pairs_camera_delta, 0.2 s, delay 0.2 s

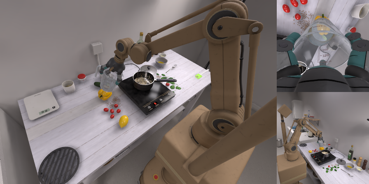R -161 -111 801, -44 56 70, -53 -79 30, 109, tips 0 -65 120, 56 32 120, -56 32 120. Camera 755, 9 -69 -72

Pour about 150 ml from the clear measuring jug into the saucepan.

position x=+29 y=-17 z=+16 rotation rx=+1.6 ry=-8.0 rz=+1.4 grip=-15 thumb thumb_x=+0 thumb_y=+20 thumb_z=+0 index index_x=-30 index_y=-15 index_z=-3 middle middle_x=+30 middle_y=-16 middle_z=-3
